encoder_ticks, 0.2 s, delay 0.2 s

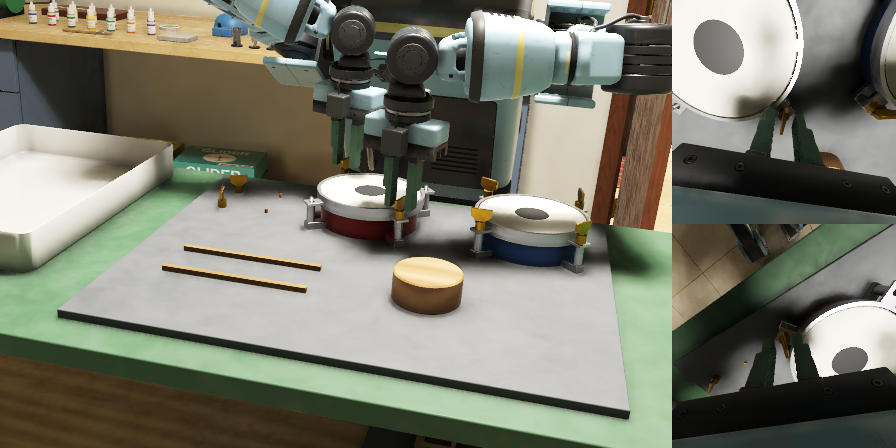R joints 150 28 -108 136 -73 70 119, 315 -92 87, -1 0 -100, 30 95 0, 22. L joints 130 18 -94 99 -81 87 -116, 472 29 85, 0 0 -100, 29 96 0, 22. Torso joints 359. Base. Camera 1582 205 489, -90 -22 -37, -25 97 5
3756,2366,820,3598,1218,2840,3397,22,3530,2255,975,3178,1128,3043,727,22,359,0,0,2048

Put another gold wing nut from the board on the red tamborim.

3772,2473,835,3582,1254,2913,3225,22,3583,2316,992,3232,1182,3075,973,22,359,0,0,2048
